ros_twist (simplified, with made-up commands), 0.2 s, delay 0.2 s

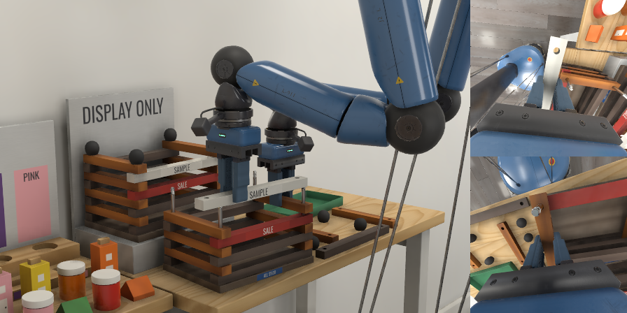R 373 37 926, -1 0 -100, 10 99 0, 23. L 276 289 1002, 0 0 -100, 100 -10 0, 23. Base. Camera -595 1233 1323, 66 -72 -19, -74 -68 -1

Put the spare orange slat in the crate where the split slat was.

right_twist: {linear: {x: 0.000, y: 0.000, z: 0.000}, angular: {x: 0.00, y: 0.00, z: 0.00}}
right_gripper: {position: 0.046}
left_twist: {linear: {x: 0.000, y: 0.000, z: 0.000}, angular: {x: 0.00, y: 0.00, z: 0.00}}
left_gripper: {position: 0.000}
cmd_vel: {linear: {x: 0.000, y: 0.000}, angular: {z: 0.00}}
